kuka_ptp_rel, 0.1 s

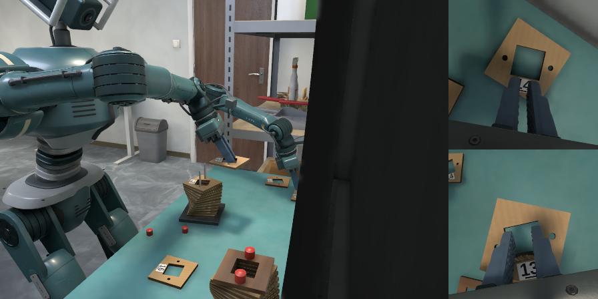R joints 100 -1 -101 96 -112 76 90, 452 117 986, 50 12 -86, 22 -97 0, 20. L joints 70 43 -84 66 -115 63 47, 617 353 829, 32 12 -94, 32 -95 -1, 10. Torso joints 400. Base. Camera 720 -672 1281, -32 89 -31, 94 34 1

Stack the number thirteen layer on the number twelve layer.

R: PTP_REL {A1 -0.24, A2 -2.24, A3 0.15, A4 1.08, A5 -0.38, A6 1.54, A7 3.63}
R: GRIP(26.4)
